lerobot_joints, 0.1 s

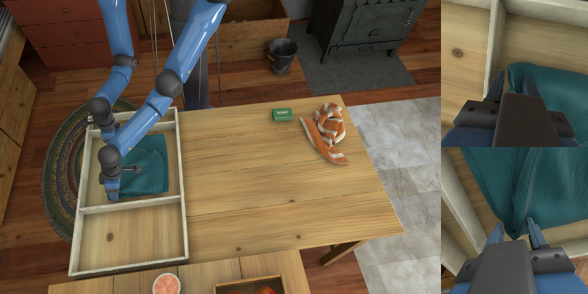R joints -12 8 101 2 -103 -102, 493 -122 48, 9 5 -99, 90 42 11, 52. L joints -21 48 34 3 -68 -46, 695 -26 49, 22 -13 -97, -89 -43 -14, 42. Torso joints 694. Base. Camera 1012 498 1107, -51 -15 -85, -28 96 0
{"right_j1.pos": -12.0, "right_j2.pos": 8.1, "right_j3.pos": 100.5, "right_j4.pos": 1.5, "right_j5.pos": -102.7, "right_j6.pos": -102.5, "right_grip.pos": 55, "left_j1.pos": -20.6, "left_j2.pos": 48.2, "left_j3.pos": 34.3, "left_j4.pos": 2.7, "left_j5.pos": -68.0, "left_j6.pos": -45.6, "left_grip.pos": 44, "t1.pos": 693.8, "forward.pos": 0.0, "left.pos": 0.0, "turn_left.pos": 0.0}

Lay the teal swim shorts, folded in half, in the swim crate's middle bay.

{"right_j1.pos": -12.1, "right_j2.pos": 7.9, "right_j3.pos": 103.4, "right_j4.pos": 1.6, "right_j5.pos": -104.7, "right_j6.pos": -102.3, "right_grip.pos": 55, "left_j1.pos": -20.8, "left_j2.pos": 45.1, "left_j3.pos": 42.6, "left_j4.pos": 2.1, "left_j5.pos": -72.7, "left_j6.pos": -45.1, "left_grip.pos": 44, "t1.pos": 693.8, "forward.pos": 0.1, "left.pos": -0.1, "turn_left.pos": 0.0}
